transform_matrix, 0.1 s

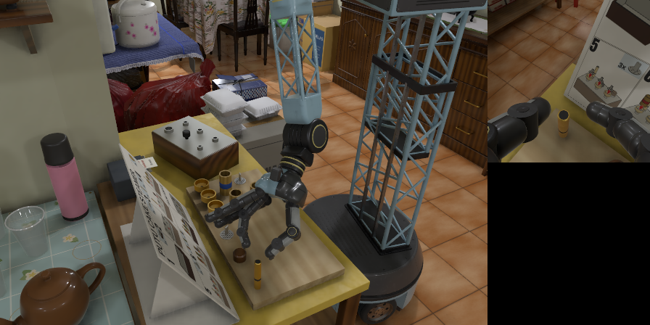R 639 606 946, 56 58 -59, 72 -70 0, 37, tips 0 -31 176, 30 122 159, 0 29 178, -30 125 157. Camera 828 1239 1595, -20 -81 -55, -97 24 -1
matrix: 0.409 0.717 0.565 0.639 0.419 -0.697 0.582 0.606 0.811 -0.001 -0.585 0.946; gripper: 0.037; thumb: 0.000 -0.031 0.176; index: 0.030 0.122 0.159; middle: 0.000 0.029 0.178; ring: -0.030 0.125 0.157

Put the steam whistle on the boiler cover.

matrix: 0.408 0.724 0.557 0.638 0.418 -0.690 0.591 0.615 0.812 -0.008 -0.584 0.938; index: 0.030 0.126 0.156
